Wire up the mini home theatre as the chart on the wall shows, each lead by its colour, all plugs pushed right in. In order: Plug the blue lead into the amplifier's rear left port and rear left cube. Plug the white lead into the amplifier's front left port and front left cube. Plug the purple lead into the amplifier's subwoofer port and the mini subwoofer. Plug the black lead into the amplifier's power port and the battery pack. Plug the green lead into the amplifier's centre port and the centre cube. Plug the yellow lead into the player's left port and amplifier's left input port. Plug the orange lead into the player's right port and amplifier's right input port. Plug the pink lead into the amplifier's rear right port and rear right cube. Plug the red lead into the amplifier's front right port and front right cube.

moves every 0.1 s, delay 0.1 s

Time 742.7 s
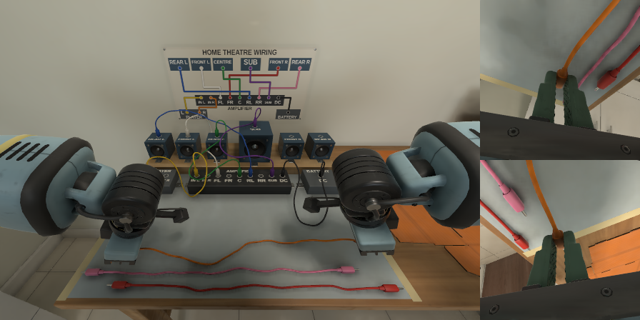C536 R568591300542590506514487598011e615519274 L437599299459591504514510401011e389524278 E500537

R461482513510510513500e487492506 L504475507508491487500
R459486514510510513500e485493508 L503474510508491486500
R458489515510510513500 L501476514508492487500
R458491515510510513500 L498479519508492487500
R458493515510510513500 L495483523509492487500e483502481
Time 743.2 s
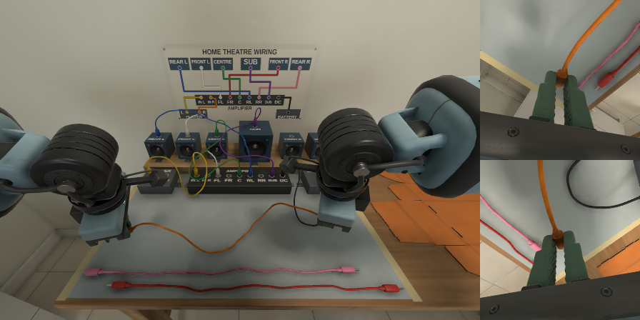C536 R546581306521596517537476590011e608514278 L439586304482597514533519408011e379522267 E500537

R457494515510510513500 L492487525509492487500e484503481
R457494516510510513500 L491490526508491487500e485509484
R457495516510510513500 L491492527508491486500e486512485
R458496516510510512500 L491494528509492486500e488511486
R458496516510509512500 L491495529509492487500
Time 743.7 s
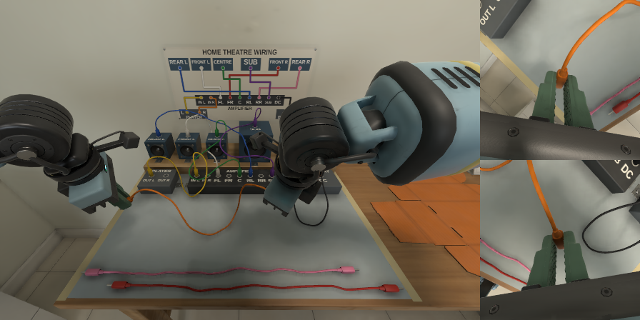C536 R522578315503594533560472575011e596513284 L435579317504596528553522418011e370525257 E500537

R457497517510509513500 L493499529509491487500
R458499518510510513500 L496502529509491487500
R458500520510510513500e469503509 L499506529509492487500
R459501521510510513500 L501508529509492486500
R460504522510510513500 L503511526508492486500
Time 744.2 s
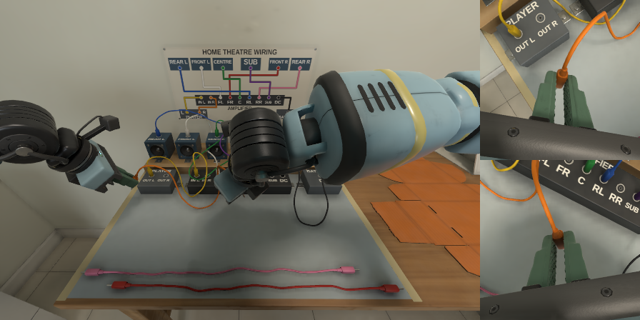C536 R498577325489586550579477557011e580515290 L432579334520587546570519432011e367531254 E500537

R462507524511510512500 L505512523508491487500
R465510527511510512500 L506512519509491487500
R469513529510510513500 L506511515509491486500
R476515527510510513500 L505510511509492486500
R484516524511509512500 L504507509509492487500
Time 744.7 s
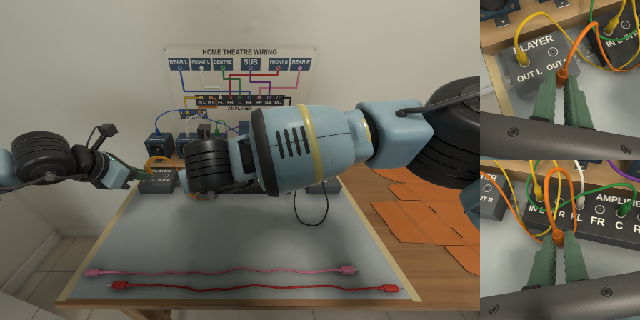C536 R477581338481571568592489537011e563524294 L434585346532571563584509447011e366539254 E500537

R492513518509508509500e488517503 L503505506507493490500e497508496
R497508511506506507500e493510502 L503503503505495493500
R500504505 L502501501502498496500
hold
R500499500501500500500
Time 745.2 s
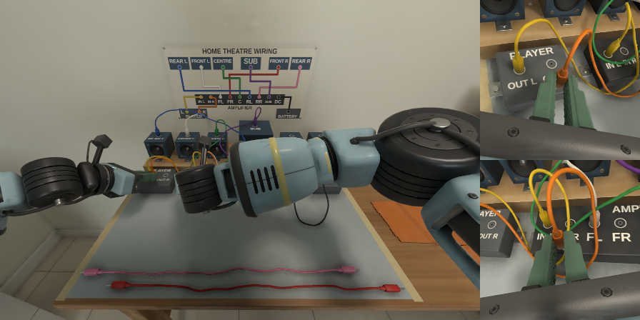C536 R472586346480558579597501524011e557532295 L436587348536558573590499456011e364543252 E500537

hold
hold
hold
R500501501 L500500501501500500500
R500500504 L502500509
R499500508 L504501519501500499500
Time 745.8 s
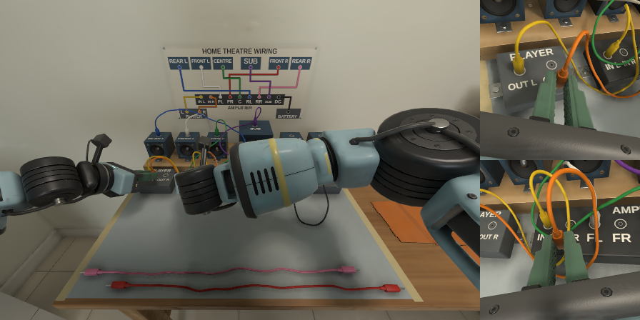C536 R472586346480557579597500524011e557532295 L436587348536558573590500456011e364543252 E500537

R498500513 L505502523502500499500e511498518
R497500517 L504503521
R497502518 L503503514
R499505517 L501504507
R504508514 L500505503
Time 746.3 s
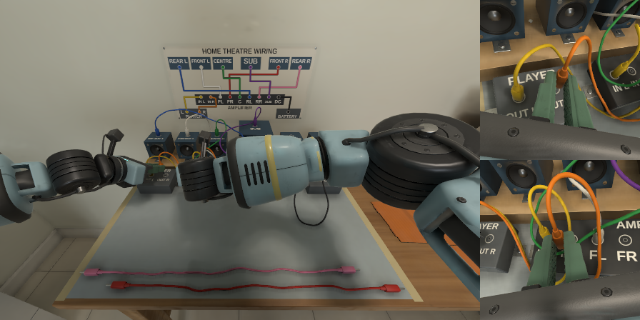C536 R471587354480558579597500524011e555534296 L438588358536556575590500456011e369543260 E500537

R507509510 L500506501500500499500
R506506505
R503502502
hold
hold
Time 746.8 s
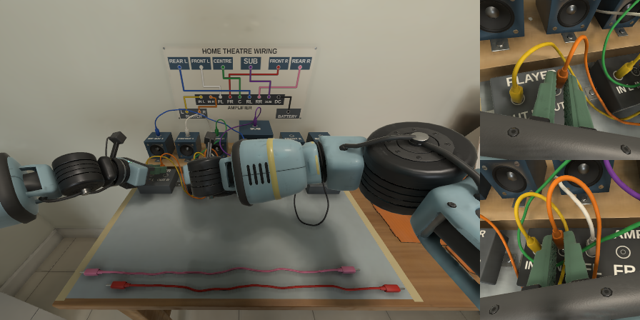C536 R473590358480557579597500525011e556537296 L438590359537556575590499456011e369544260 E500537

hold
R500501500 L500503500
R500503499 L500505500
R500505499 L500505500
R500506500 L500506500
R500511500e496503500 L500511500
